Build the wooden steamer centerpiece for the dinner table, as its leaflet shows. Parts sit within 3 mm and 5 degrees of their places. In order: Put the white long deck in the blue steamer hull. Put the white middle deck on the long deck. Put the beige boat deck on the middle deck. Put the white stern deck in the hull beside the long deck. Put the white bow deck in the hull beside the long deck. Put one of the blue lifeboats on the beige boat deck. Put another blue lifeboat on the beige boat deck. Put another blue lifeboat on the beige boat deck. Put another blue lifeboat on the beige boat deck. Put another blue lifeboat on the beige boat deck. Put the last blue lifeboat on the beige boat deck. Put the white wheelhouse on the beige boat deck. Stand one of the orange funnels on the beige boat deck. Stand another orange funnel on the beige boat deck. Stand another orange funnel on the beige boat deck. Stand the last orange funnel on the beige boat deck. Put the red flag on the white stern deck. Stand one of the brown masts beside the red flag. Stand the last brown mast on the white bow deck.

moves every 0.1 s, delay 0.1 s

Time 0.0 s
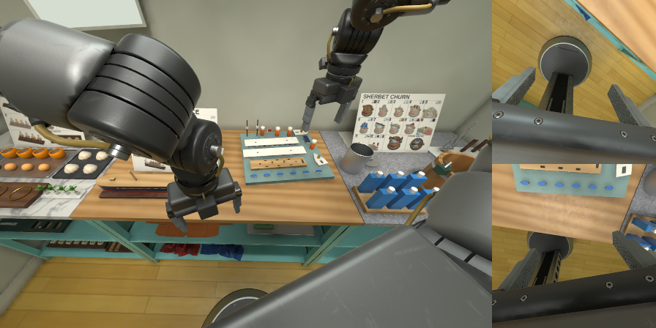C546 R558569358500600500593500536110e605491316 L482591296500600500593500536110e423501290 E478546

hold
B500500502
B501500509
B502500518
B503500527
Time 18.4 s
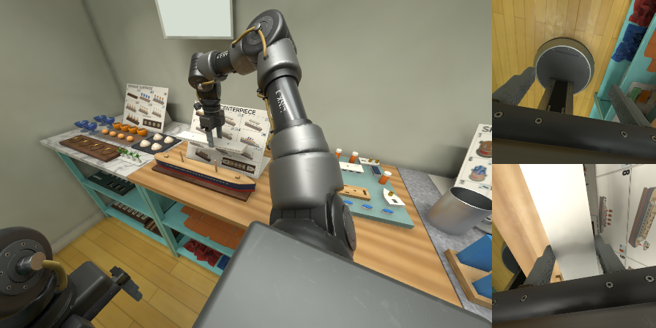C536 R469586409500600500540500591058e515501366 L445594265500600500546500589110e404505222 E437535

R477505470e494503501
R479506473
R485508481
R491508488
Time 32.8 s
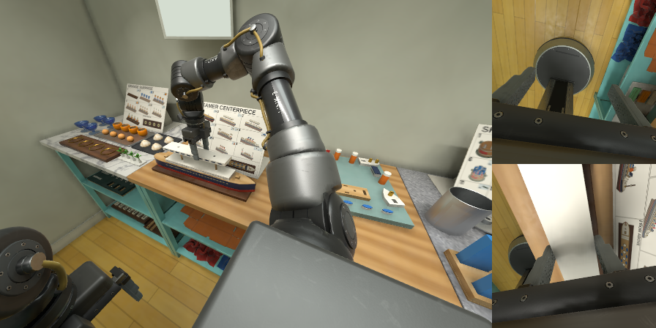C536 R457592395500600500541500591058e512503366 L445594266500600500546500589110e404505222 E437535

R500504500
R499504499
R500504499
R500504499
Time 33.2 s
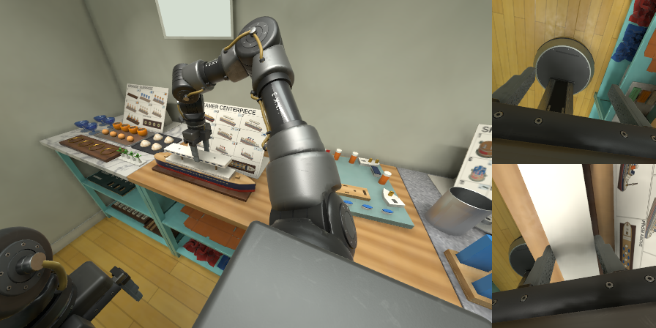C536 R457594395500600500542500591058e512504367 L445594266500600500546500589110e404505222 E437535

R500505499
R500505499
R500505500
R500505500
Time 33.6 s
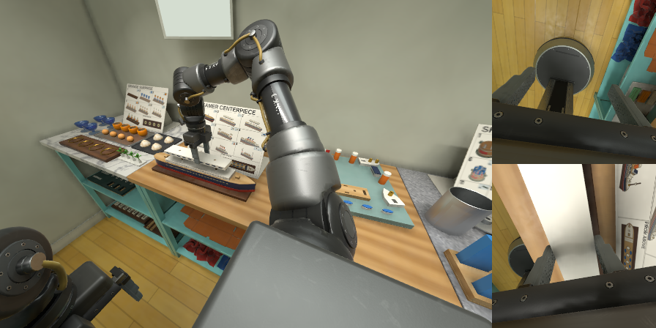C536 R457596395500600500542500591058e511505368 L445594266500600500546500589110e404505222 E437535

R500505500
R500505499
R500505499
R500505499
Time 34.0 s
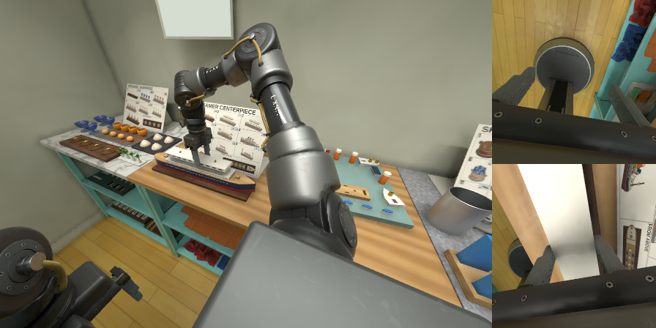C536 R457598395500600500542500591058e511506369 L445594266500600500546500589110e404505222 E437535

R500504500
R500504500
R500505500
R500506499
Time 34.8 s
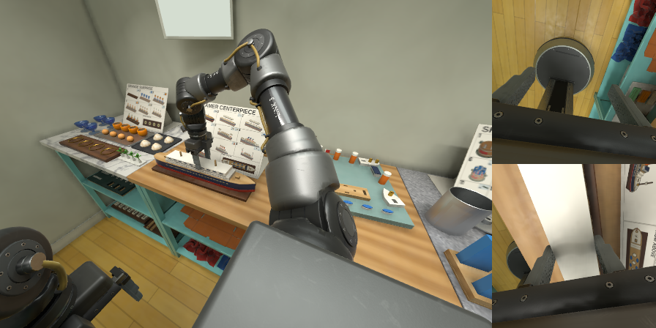C536 R457603395500600500542500591058e511508370 L445594266500600500546500589110e404505222 E437535

hold
hold
R500501499500500500512
hold
hold
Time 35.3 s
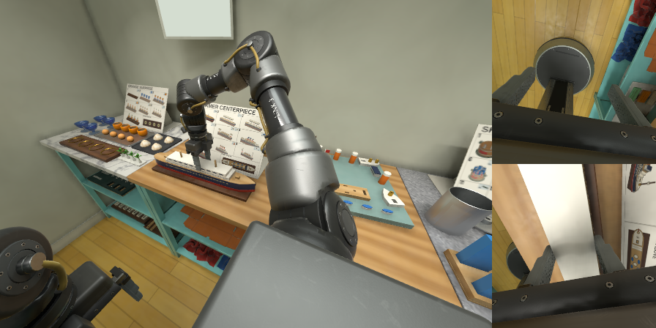C536 R457604395500600500542500591058e510509370 L445594266500600500546500589110e404505222 E437535

hold
R500500500
hold
R500498500
R500492500
R502484499500500500505
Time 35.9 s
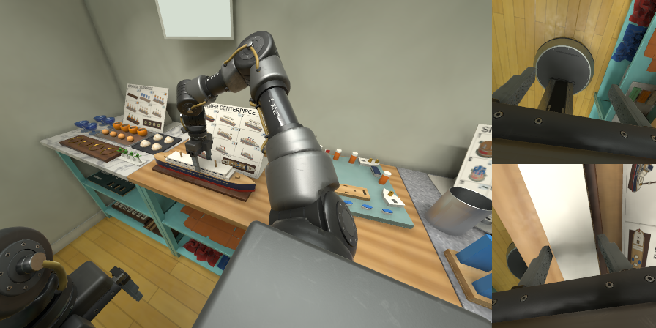C536 R457604395500600500542500591070e510509370 L445594266500600500546500589110e404505222 E437535

R514481496
R528483493500499500500
R543489491
R553494489500499500500
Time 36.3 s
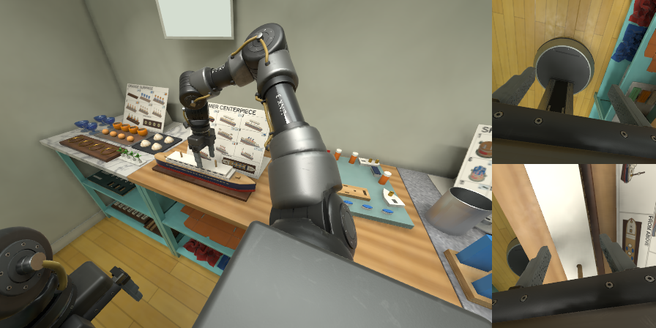C536 R463598394500600500541500591075e518505369 L445594266500600500546500589110e404505223 E437535

R557498488500499500500
R557499487
R557501487499498499500
R557501486e555506489
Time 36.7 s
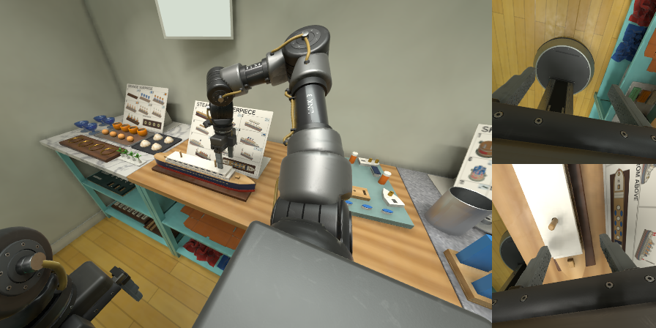C536 R485596389499600500540500592075e541507369 L445594266500600500546500589110e404505222 E437535

R557502487500498499500e550496480
R557501487e548492474
R557501487500499499500e548496472
R558501488e547499470
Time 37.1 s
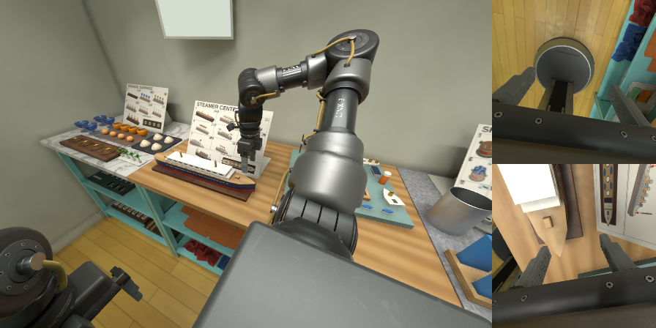C536 R508597383499600500538500593075e564508362 L445594266500600500546500589110e404505222 E437535

R558501489500499499500e545498467
R559501489500499499500e541497463
R558501490500499499500e537496461
R558500490500499499500e536502461
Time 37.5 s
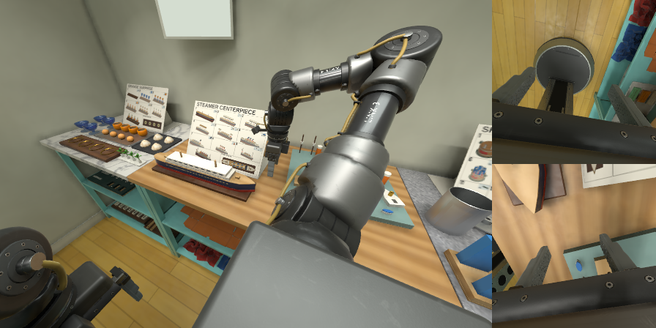C536 R531598378499600500536500593075e583508349 L445594266500600500546500589110e404505222 E437535

R558500491500498499500e533504462
R558501492
R558501494500499500500
R558501495500499500500
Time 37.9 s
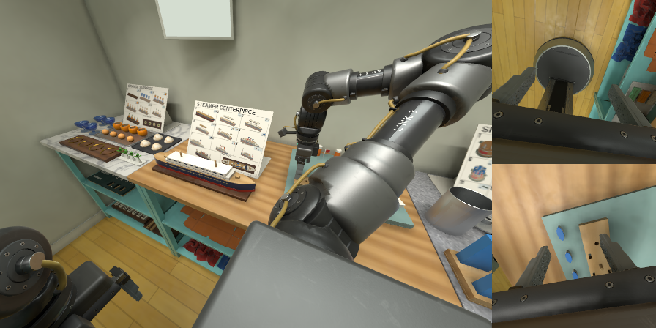C536 R555598375500600500534500594075e596509333 L445594266500600500546500589110e404505222 E437535

R557502495500499499500
R557505496500499499500
R553510497500499499500
R548514498500499499500
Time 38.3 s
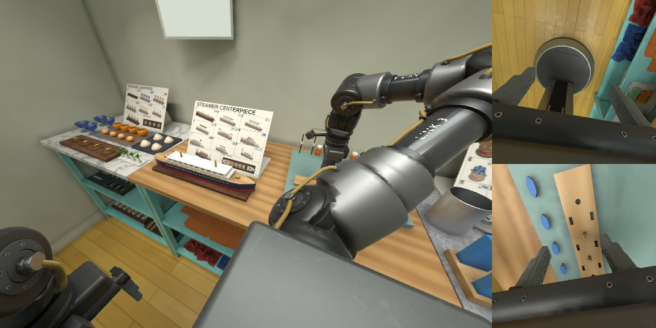C536 R579599373499600500532500595075e604510319 L445594266500600500546500589110e404505223 E437535

R532516498
R516515499
R505509500
R501503501
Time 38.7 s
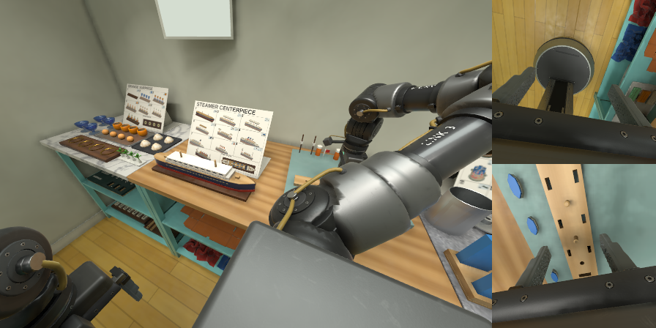C536 R593606372499600500531500595075e607514316 L444594266500600500546500589110e404505222 E437535

hold
R500500500
hold
R500504500
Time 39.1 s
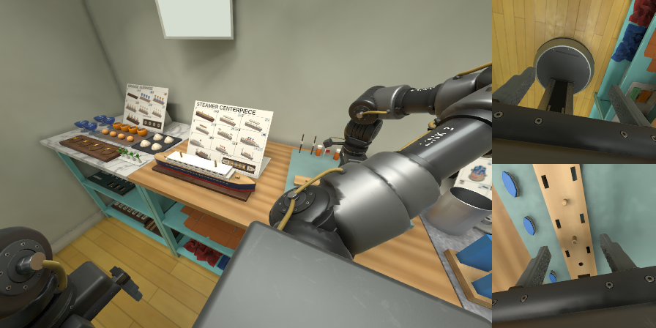C536 R593607372500600500532500595075e607514316 L445594266500600500546500589110e404505222 E437535

R500512500
R500519500
R500523500
R500519500
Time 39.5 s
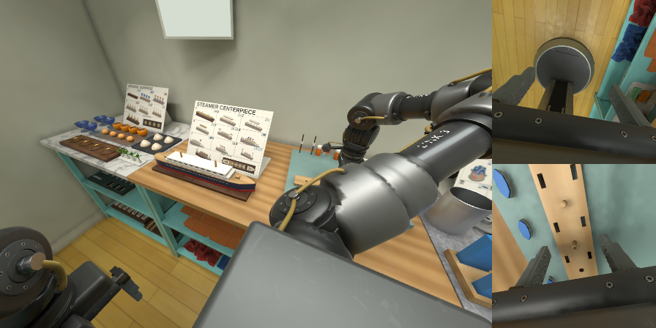C536 R594612372500600500532500595075e608517317 L445594266500600500546500589110e404505222 E437535

R500514500
R500508499
hold
hold
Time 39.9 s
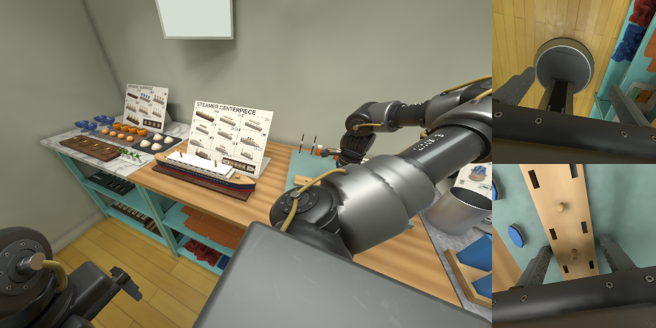C536 R593618372500600500532500595075e610521319 L445594266500600500546500589110e404505222 E437535

hold
R500500500500500500472
hold
hold
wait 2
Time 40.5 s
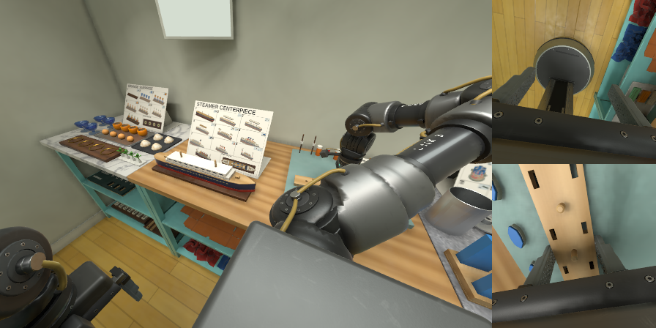C536 R593618372500600500532500595058e610521319 L445594266500600500546500589110e404505222 E437535

hold
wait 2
R496488500
R490475502
R475468504
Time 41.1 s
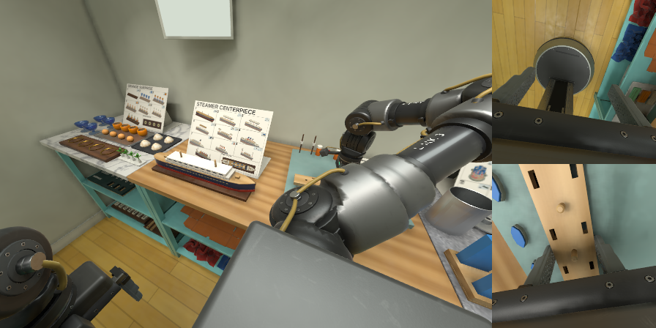C536 R592615372500600500532500595058e609520319 L444594265500600500546500589110e404505222 E437535

R460469506500501500500
R450475507500501500500
R447481508
R446485509500501501500e484496528
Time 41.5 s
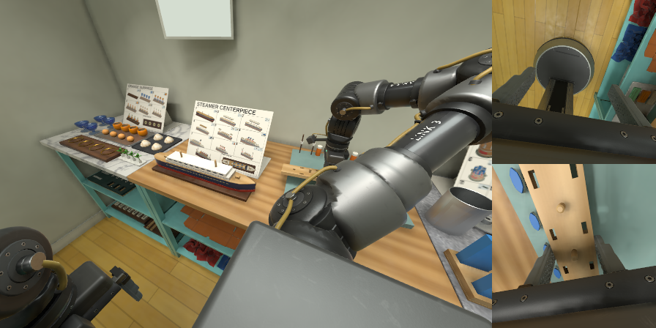C536 R576603375501600500533500595058e604512322 L445594266500600500546500589110e404505223 E437535

R445487509
R444489509500501501500
R444489509500501501500
R444489509500501501500e469491532
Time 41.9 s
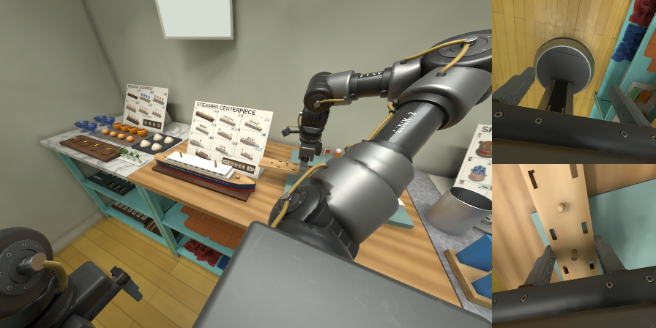C536 R554598379501600500534500594058e596510335 L445594266500600500546500589110e404505223 E437535

R444489509500501501500e463485529
R444490509500501500500e461488530
R444489509500501501500e462494529
R444490509500501501500
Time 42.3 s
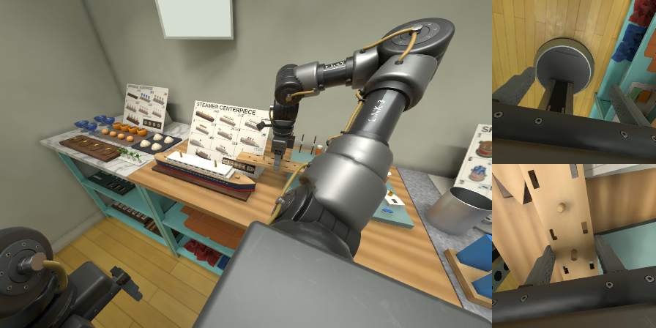C536 R531594382501600500536500593058e582506348 L445594266500600500546500589110e404505223 E437535

R445490509500501501500
R445489509500501501500
R445488509500501501500
R445488509501501501500
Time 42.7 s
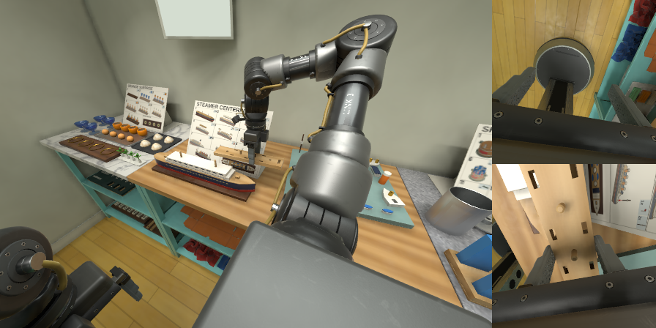C536 R508590386500600499537500593058e564503359 L445594266500600500546500589110e404505222 E437535

R444489509501501501500
R445489509
R444490509500501501500
R443492510
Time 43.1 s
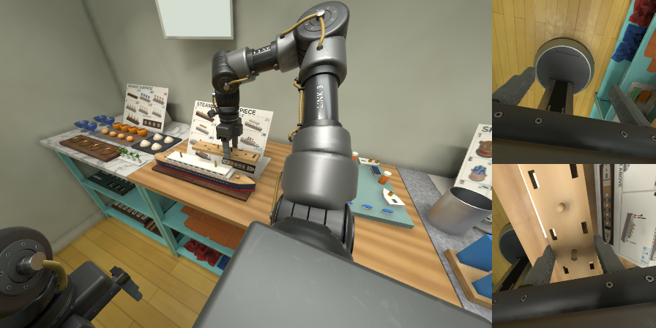C536 R485586390500600500539500592058e542498363 L445594266500600500546500589110e404505222 E437535

R444496510501501500500
R448503509501501500500e449508505
R454510508501501501500e459518510
R471514506e475518510
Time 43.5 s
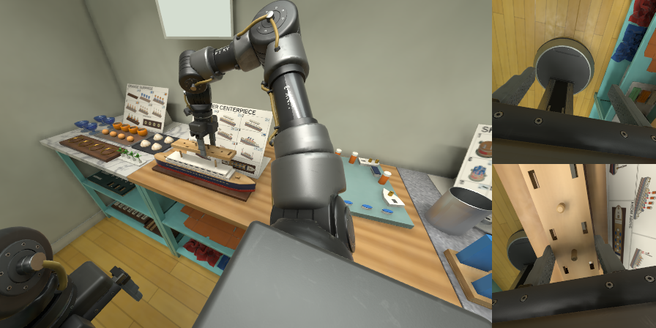C536 R463586394501600499540500591058e519498364 L445594266500600500546500589110e404505223 E437535

R486515504
R497509502
hold
R500498500500500500500
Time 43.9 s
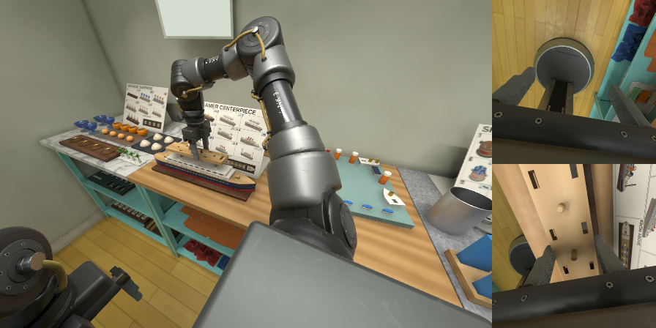C536 R457591395500600500541500591058e512503367 L445594266500600500546500589110e404505222 E437535

hold
hold
R497496492
R493492483
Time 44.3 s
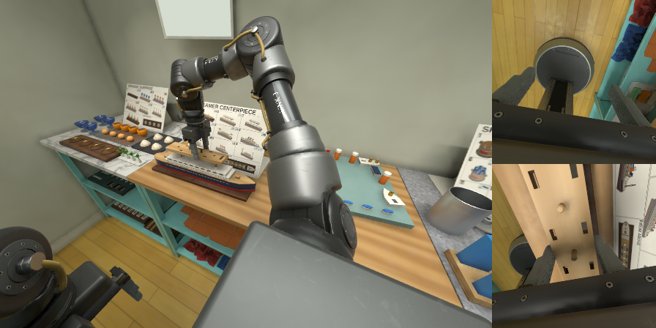C536 R457591395500600500541500591058e512503367 L445594266500600500546500589110e404505222 E437535

R489489475
R488488473e498498498
R490490478e498500500
R494494486
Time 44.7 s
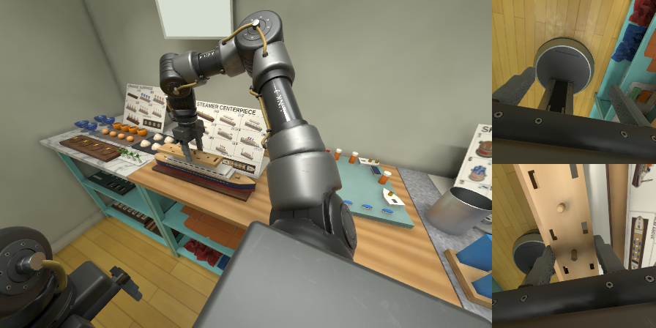C536 R453586385500600500541500591058e511501365 L445594266500600500546500589110e404505223 E437535

R497497493
hold
hold
hold
R504502509
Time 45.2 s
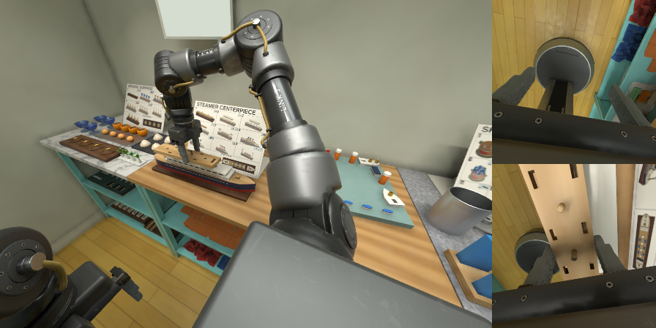C536 R451586383500600500541500591058e511501365 L445594266500600500546500589110e404505223 E437535

R509504518
R512507526
R513509527
R510510521501500500500
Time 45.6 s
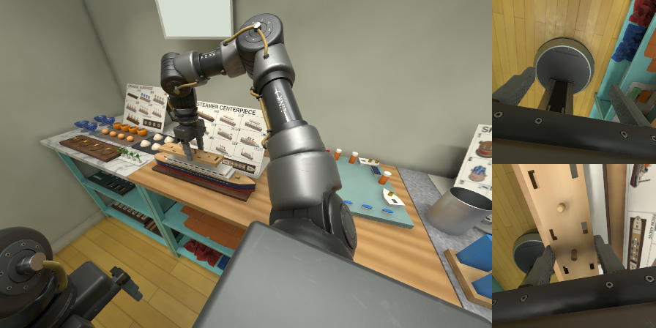C536 R454587389500600499541501591058e512503366 L445594266500600500546500589110e404505222 E437535

R506509512
R502505505
hold
hold
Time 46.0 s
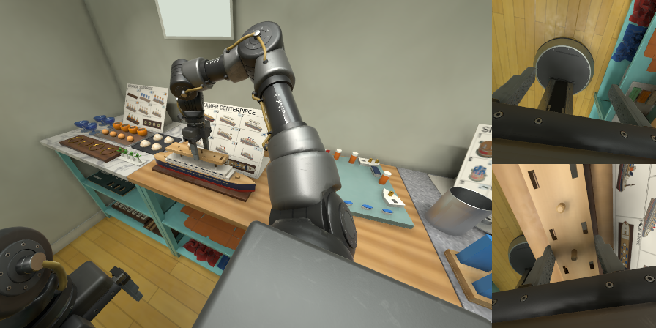C536 R457591395500600500541500591058e513505368 L445594266500600500546500589110e404505222 E437535

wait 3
R500499499
hold
R500499499
hold
hold
R500500499
R500502500
R500504500
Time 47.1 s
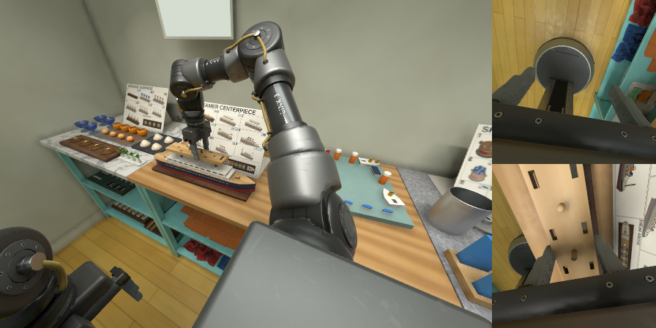C536 R457591395500600500541500591058e513505368 L445594266500600500546500589110e404505222 E437535

R500504500
R500504500
R500504500
R500505499
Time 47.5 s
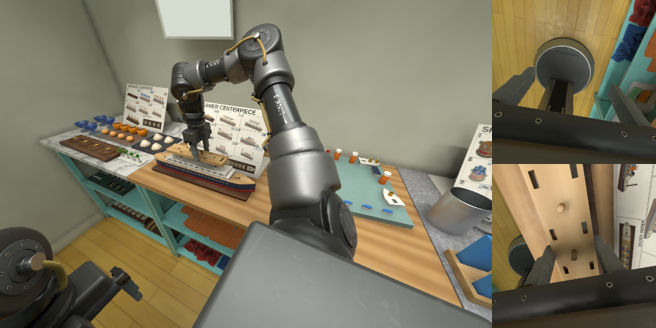C536 R457593395500600500541500591058e513506369 L445594266500600500546500589110e404505222 E437535

R500505499
R500504499500500501500
R500504500
R500504500
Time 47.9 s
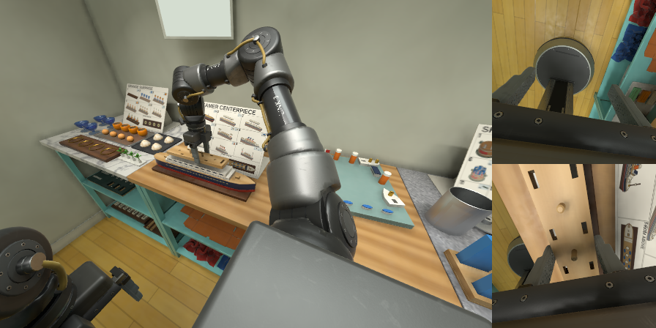C536 R457595395500600500541500591058e513507370 L445594266500600500546500589110e404505222 E437535

R500505500
R500505499
R500505499
R500505499
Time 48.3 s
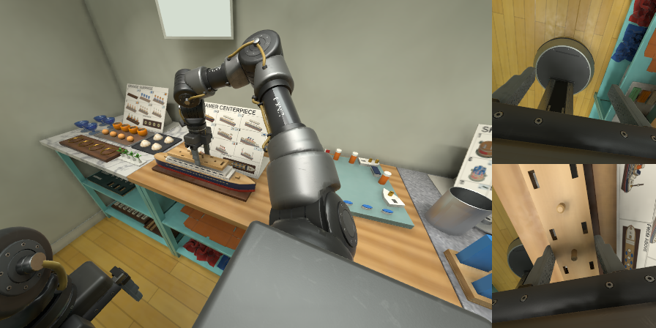C536 R457598395500600500541500591058e513509371 L445594266500600500546500589110e404505222 E437535

R500505500
R500504500
R500503500
R500502499
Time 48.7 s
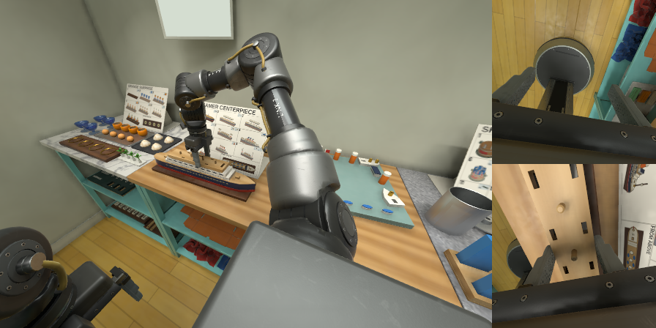C536 R457600395500600500541500591058e513510371 L445594266500600500546500589110e404505222 E437535

hold
hold
R500500500500500500512
hold
hold
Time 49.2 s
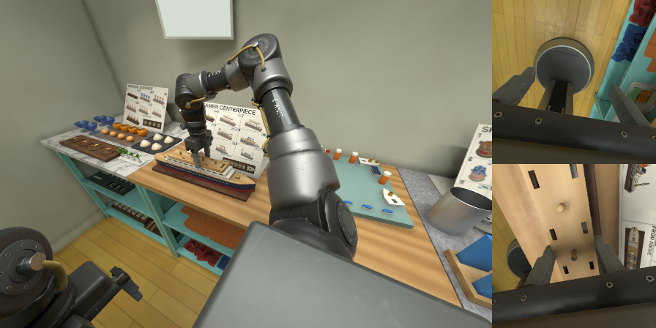C536 R457601395500600500541500591058e513510371 L445594266500600500546500589110e404505222 E437535

hold
R500499500
R500492499
R501483499
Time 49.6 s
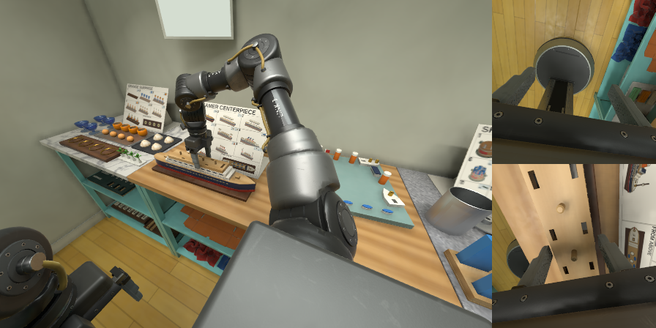C536 R457601395500600500541500591070e513510371 L445594266500600500546500589110e404505222 E437535

R509474498500499499500
R521470497
R537475496499500498500
R552485494498500496500e540490496
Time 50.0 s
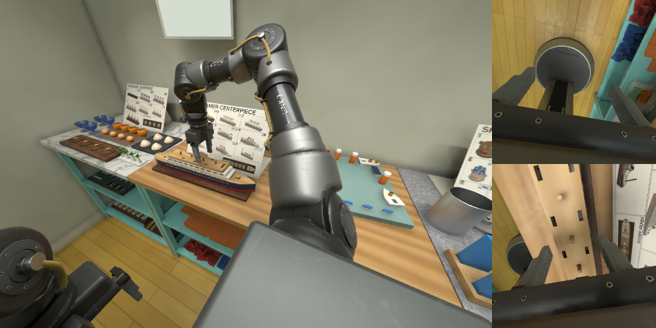C536 R461591394501600500540500592070e517505369 L445594266500600500546500589110e404505223 E437535

R559494493498499495500e543492495
R560500493498499495500e542491492
R560503494498499495500e540491490
R561504495498499495500e537490486
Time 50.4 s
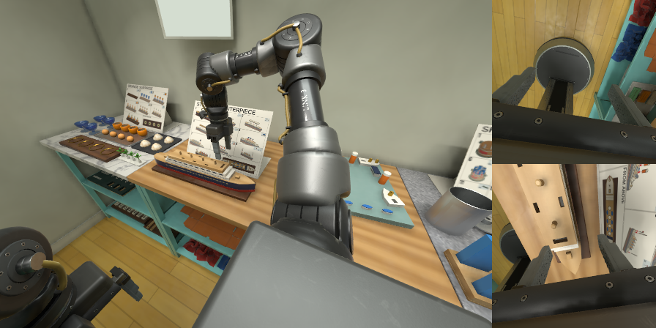C536 R483588392505600498539500592070e534502367 L445594266500600500546500589110e404505222 E437535

R561505497498499495500e536494487
R560506500498499495500e532494486
R561506503498499495500e528493486
R561505505498500495500e526495486
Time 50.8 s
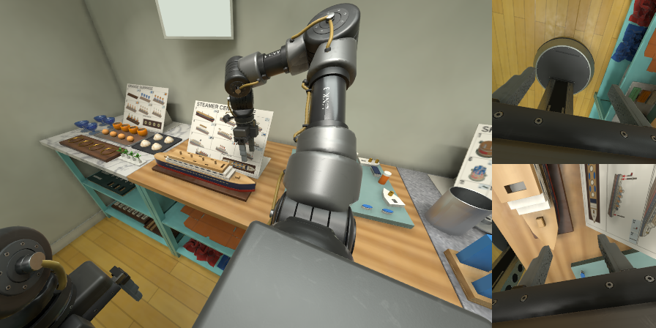C536 R508589390511599495538500593070e550499362 L445594266500600500546500589110e404505222 E437535

R560504506499500495500
R560504508499499495500
R561504510499499495500
R561505512499499494500
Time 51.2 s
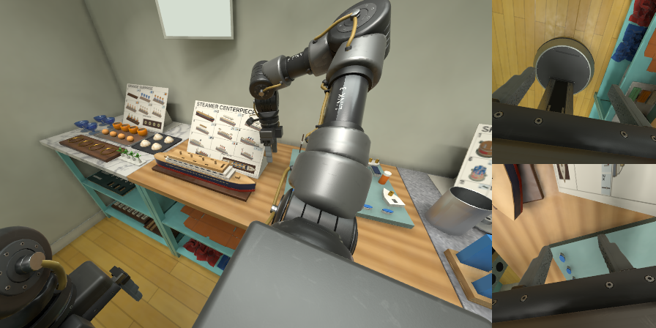C536 R532592393517598493537501593070e561498356 L445594266500600500546500589110e404505222 E437535

R560505513499499494500
R559504513499499495500
R559504514499499495500
R560504515499499495500
